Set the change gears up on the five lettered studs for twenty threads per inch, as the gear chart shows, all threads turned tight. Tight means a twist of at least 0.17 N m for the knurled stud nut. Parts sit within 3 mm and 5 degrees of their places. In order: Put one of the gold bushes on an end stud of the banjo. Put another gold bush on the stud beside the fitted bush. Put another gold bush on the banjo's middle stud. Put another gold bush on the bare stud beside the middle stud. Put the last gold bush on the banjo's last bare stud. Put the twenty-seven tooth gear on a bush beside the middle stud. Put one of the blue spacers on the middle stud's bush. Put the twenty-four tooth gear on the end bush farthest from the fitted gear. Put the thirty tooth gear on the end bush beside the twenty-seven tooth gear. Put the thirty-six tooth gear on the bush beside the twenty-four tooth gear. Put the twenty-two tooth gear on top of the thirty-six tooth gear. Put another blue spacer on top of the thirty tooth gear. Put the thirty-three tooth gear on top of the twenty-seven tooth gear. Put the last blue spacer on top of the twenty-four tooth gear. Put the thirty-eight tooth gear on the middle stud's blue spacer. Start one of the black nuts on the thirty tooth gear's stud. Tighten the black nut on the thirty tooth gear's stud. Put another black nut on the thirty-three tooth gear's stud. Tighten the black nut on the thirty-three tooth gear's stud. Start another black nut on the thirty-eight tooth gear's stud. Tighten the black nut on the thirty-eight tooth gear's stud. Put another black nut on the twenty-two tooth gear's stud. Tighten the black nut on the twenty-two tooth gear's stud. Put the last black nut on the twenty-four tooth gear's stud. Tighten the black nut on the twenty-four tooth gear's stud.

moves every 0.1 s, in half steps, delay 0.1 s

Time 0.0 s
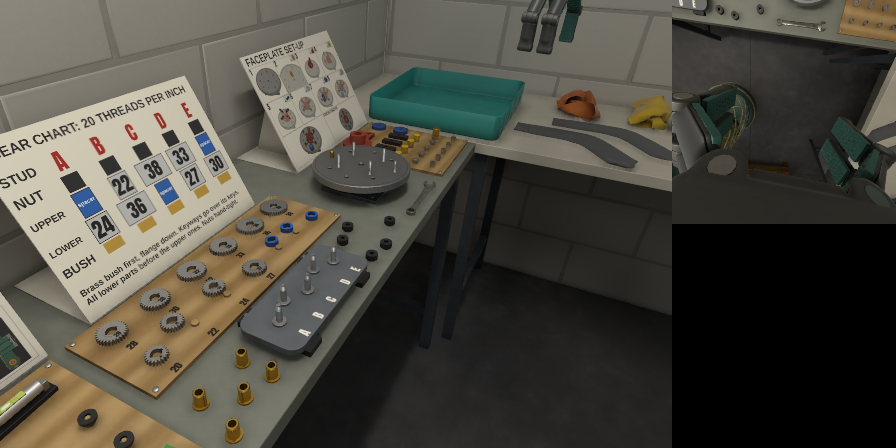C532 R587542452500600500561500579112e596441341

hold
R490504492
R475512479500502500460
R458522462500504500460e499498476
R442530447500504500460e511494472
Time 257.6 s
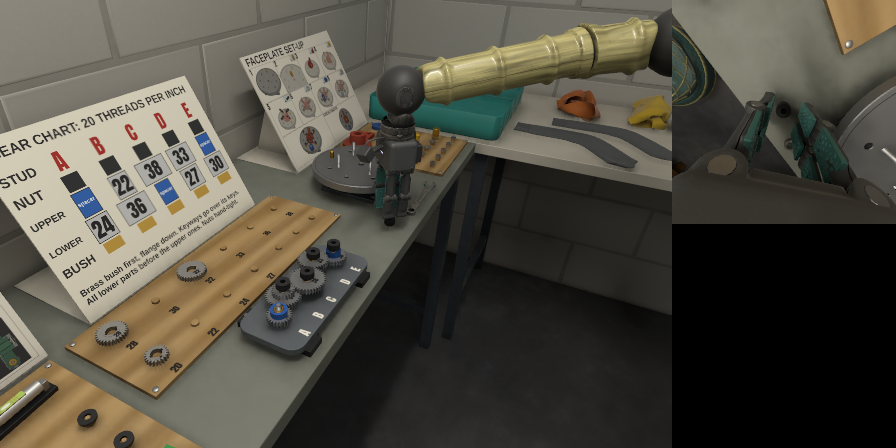C532 R528619453499600499473500596033e646540458

R498522500
R500514498
hold
hold
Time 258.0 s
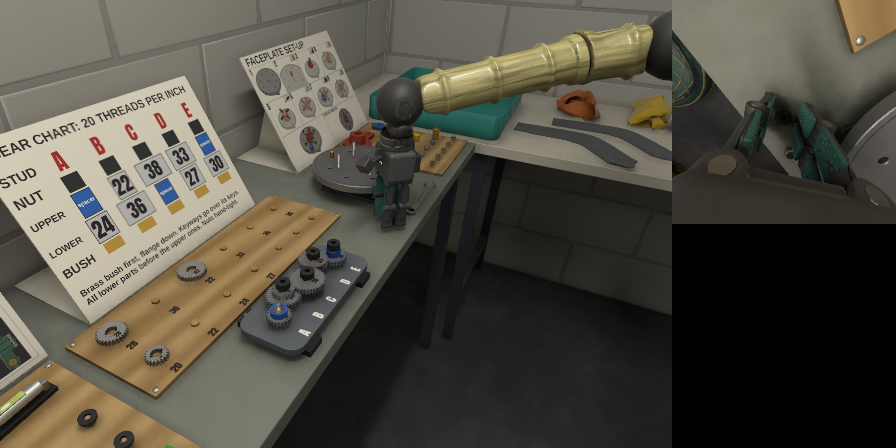C532 R528625453499600499473501596033e646541458

R498498500502500500467
hold
R500500498
Re502506500
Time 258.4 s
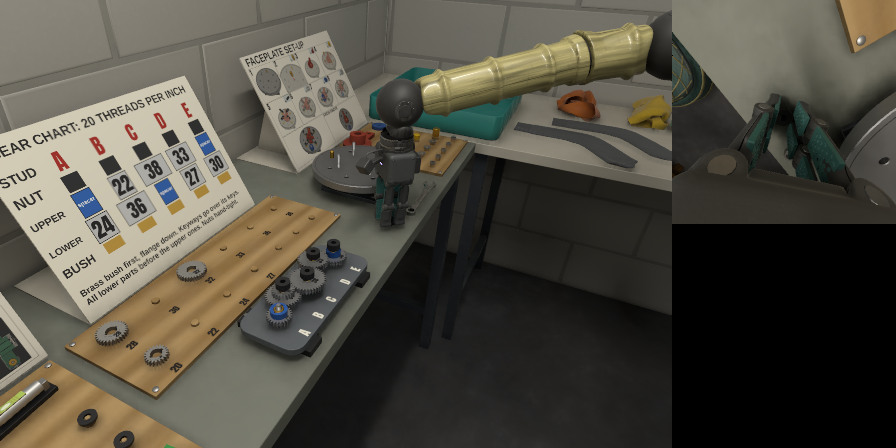C532 R527624453499600500473500596020e645541458

hold
hold
hold
R498480498500494500500
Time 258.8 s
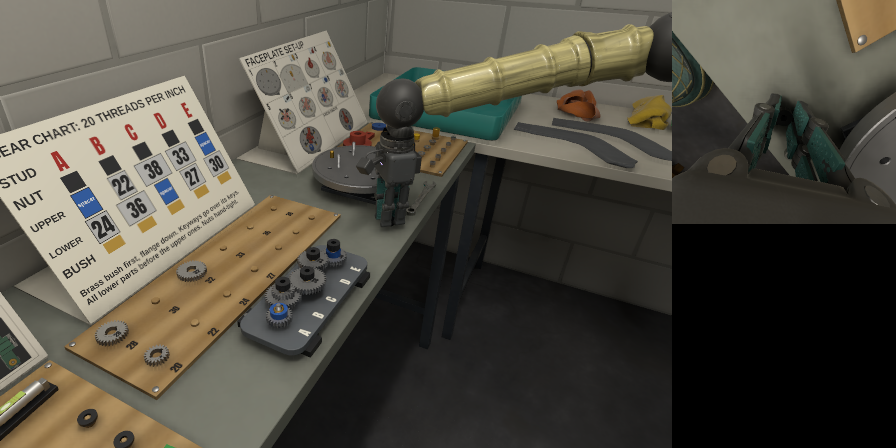C532 R528625453499600500473500596019e646542458

R496458496500488500500
R491438484500472500500e496482498
R481428467500454498500e486480497
R470432451500436498500e470474495
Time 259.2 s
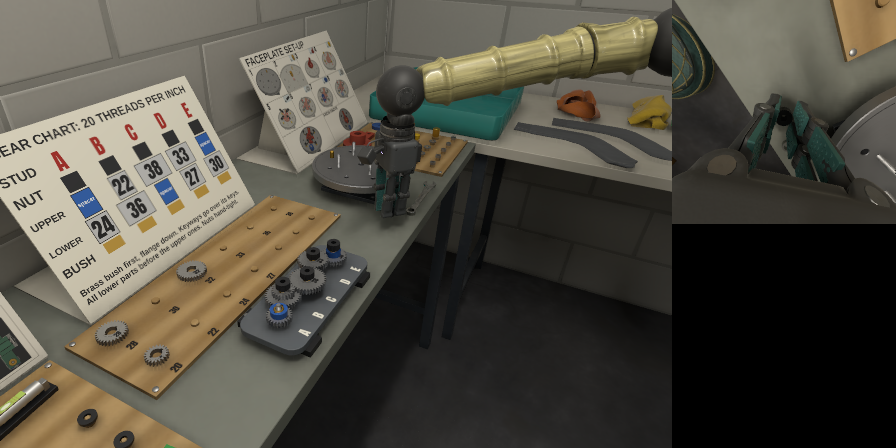C532 R527617452499600500462500592019e646539458

R459444436500422500500e456474492
R453458426500416500500e448482492
R452466420500416500500e442488491
R450478420500416500500e438494491
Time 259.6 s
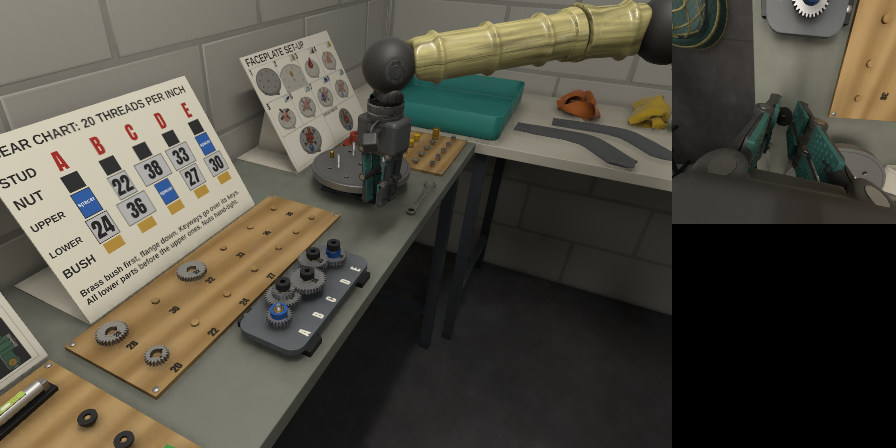C532 R519604439499600500418499557019e637534456

R448486418500414500500e434494489
R448492416498414500500e435496487
R450496416498416500500e433500485
R450498418500416500500e431504483
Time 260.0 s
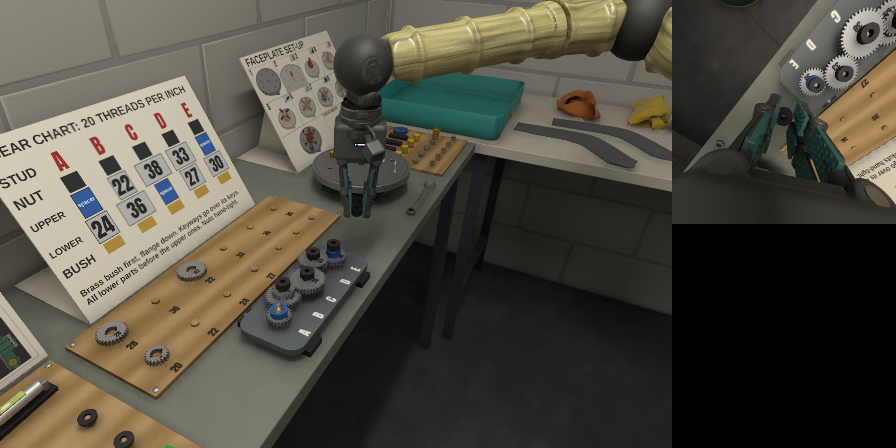C532 R507600421499600500400499495019e623532454

R448498418500416500500e427502479
R448500416500414500500e427502477
R450500416500416502500e429506475
R448500416498416502500e429508473
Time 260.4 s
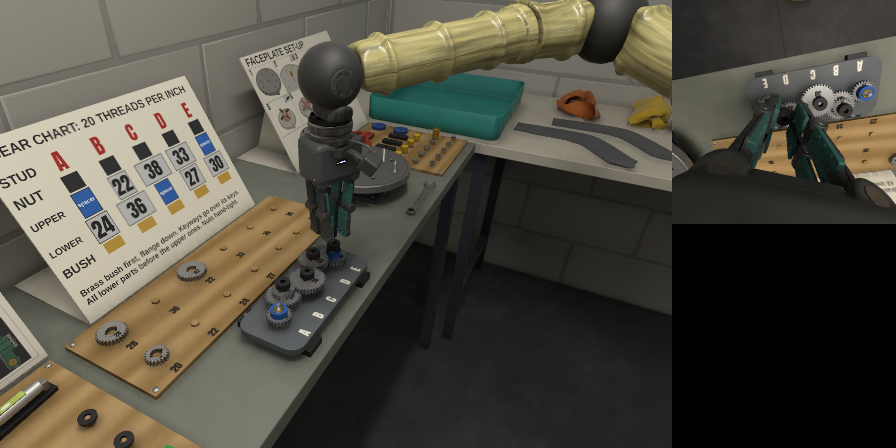C532 R496600402500600500424500435019e606533449

R450502420498416500500e425510469
R452506422500416500500e431510469
R455514428500418502500e435516469
R464524444500428502500e451518476
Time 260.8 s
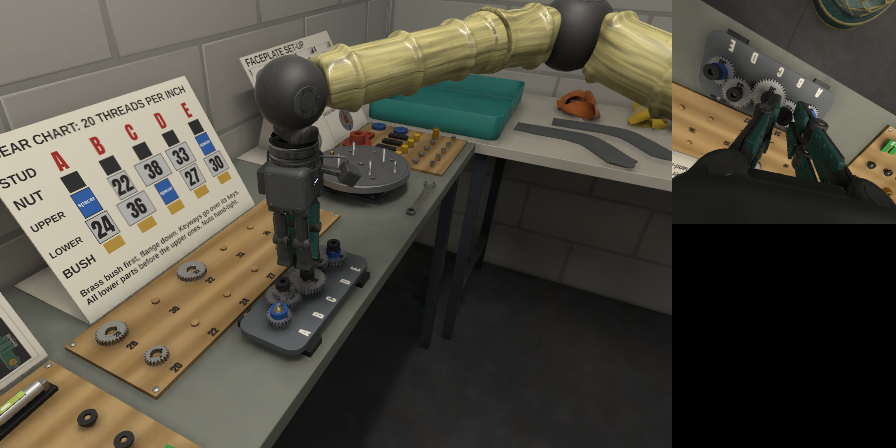C532 R485601384500600500479500402019e590534442

R476530459500444500500e463524482
R487528477500466500500
R496522492500484502500
R500512500498494502500
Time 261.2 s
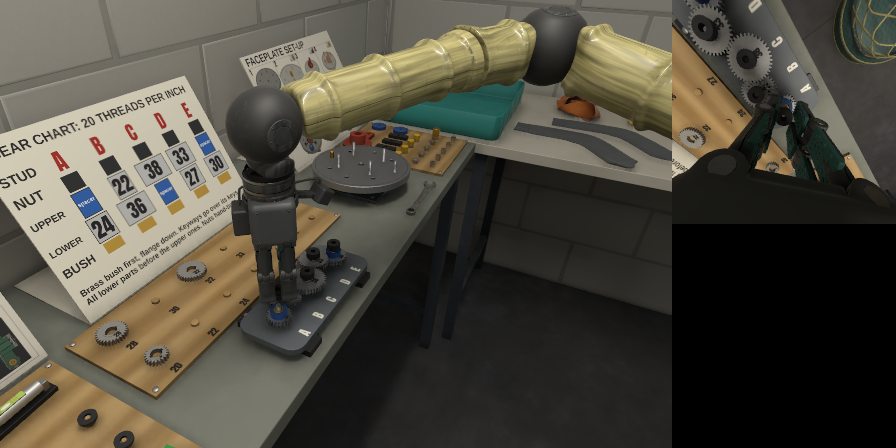C532 R479607375500600500522500402019e581539438

hold
R500500500
hold
hold
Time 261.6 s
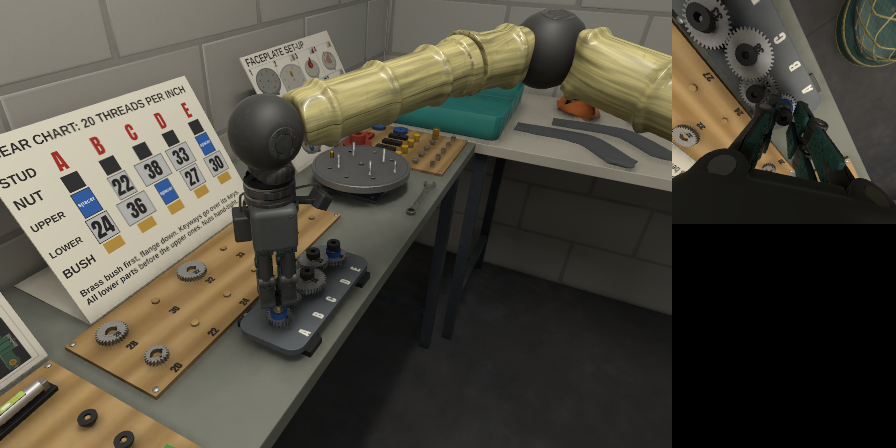C532 R479609375499600499525499403019e581540438

hold
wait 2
R500504500
R500508500
R500508500
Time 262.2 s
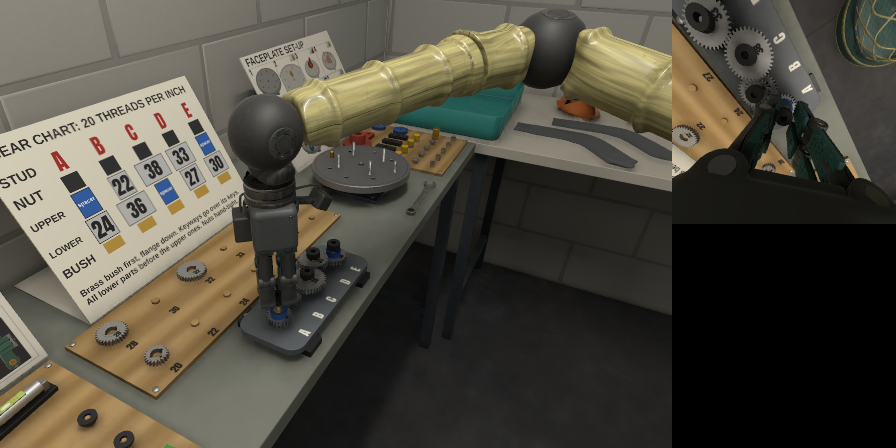C532 R479609375499600499524499403019e581540438

R500506498
R500504498
R500506498500506500500
R500506498500534500500e500502500
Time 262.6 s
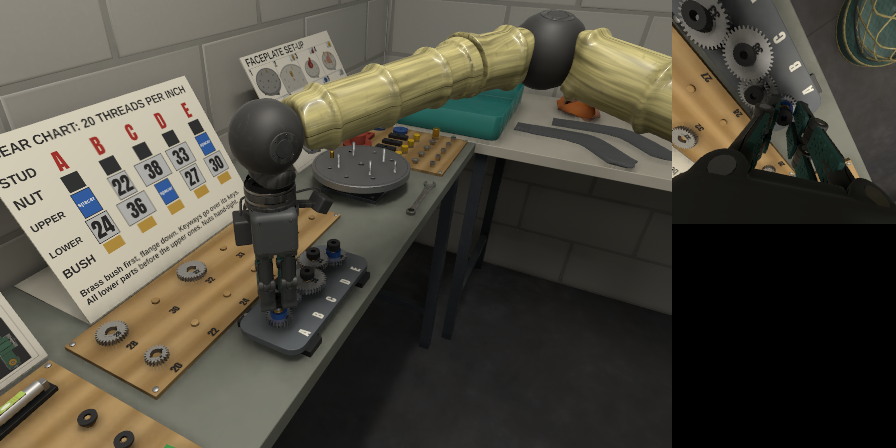C532 R479610375499600499524500403019e581540438

R500506498500566500500
R500506500500580498500e498494498
R500506500500576498500
R500504500500548500500
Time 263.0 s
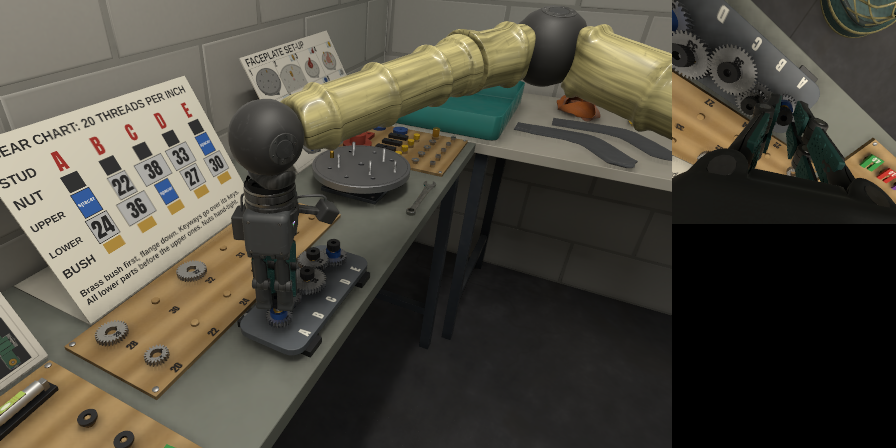C532 R479610375500600500483499401019e581539438

hold
hold
R498498500
R498500500500500502510
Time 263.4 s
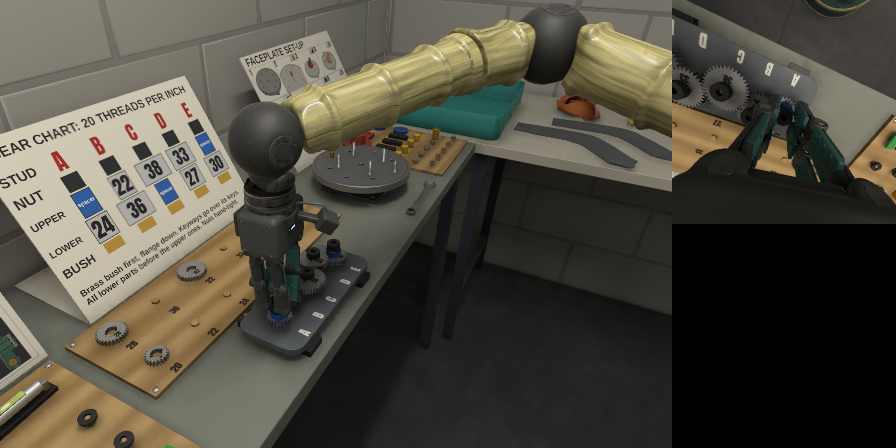C532 R480611375500600499463499407019e581538438

R498500500500500502508
hold
hold
R500496498
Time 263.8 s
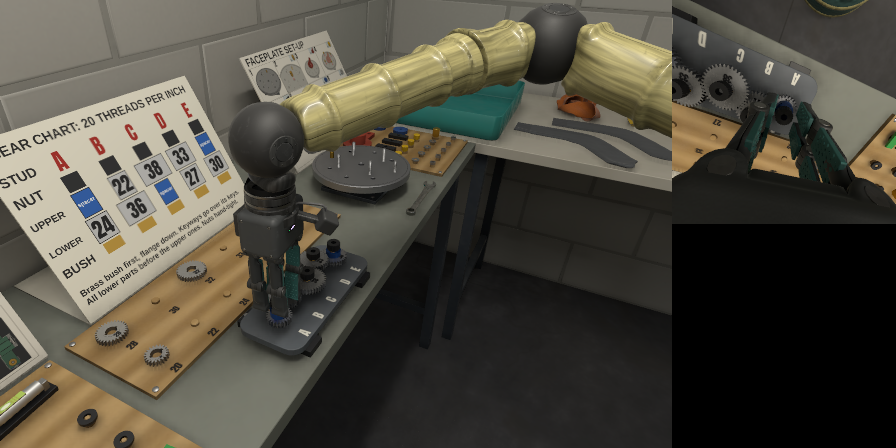C532 R479611375499600499463499407028e581538438

R500490500e500502500
R500484500
R500488500500498500500
hold
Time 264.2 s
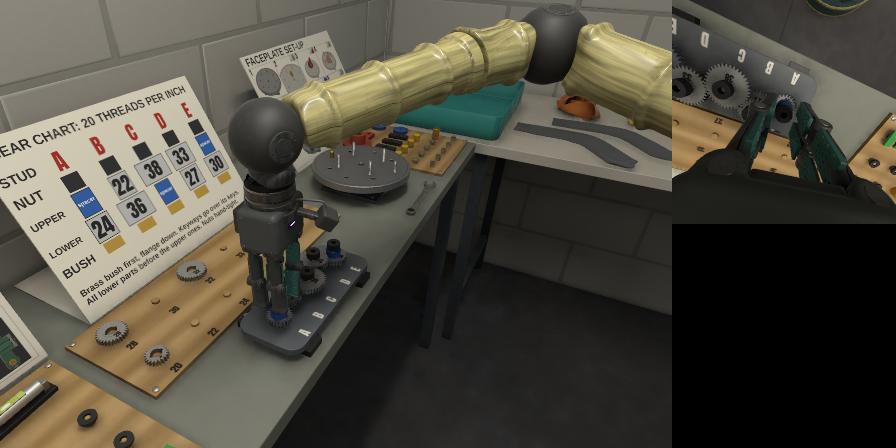C532 R479609375499600499463499407028e581538438

hold
hold
hold
R500498498500500500472
hold
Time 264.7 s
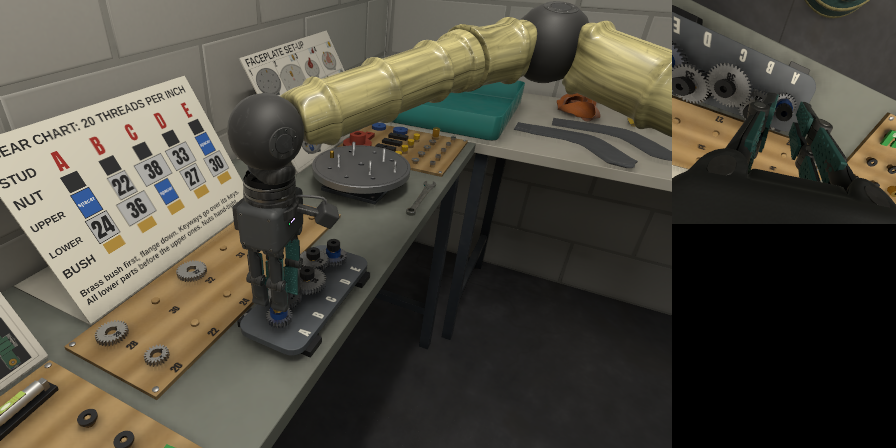C532 R479608375499600499464499407028e581537438

R500500500
hold
R500502500
R500510498
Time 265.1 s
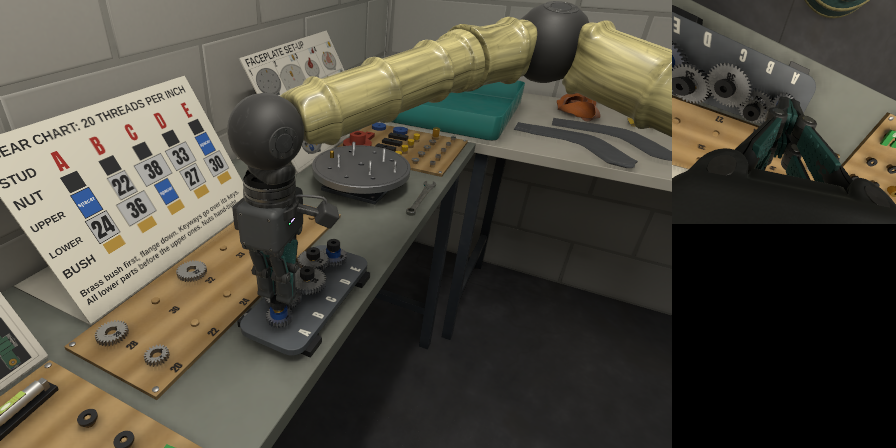C532 R479608375499600499464499407000e581537438

R500516498500506500500
R500512500500540500500e498504500
R500508500500578498500e496500498
R500508500500596498500e496492496
